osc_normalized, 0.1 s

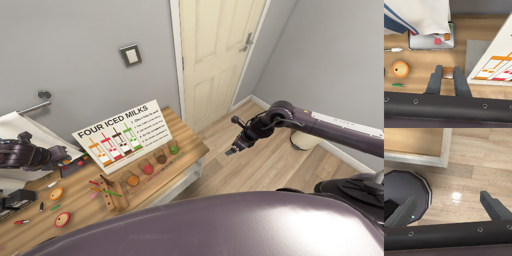R 387 -275 166, 20 16 -97, 64 -77 0, 110. L 436 506 199, 33 16 -93, 38 -92 -2, 19. Base. Camera 125 -12 746, 57 -10 -82, -18 -98 0

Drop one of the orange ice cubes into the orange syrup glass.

[0.001, -0.002, -0.001, 0.000, 0.000, 0.000, -1.00, -0.052, -0.134, 0.025, -0.021, 0.055, -0.056, 0.70, 0.000, 0.000, 0.000]
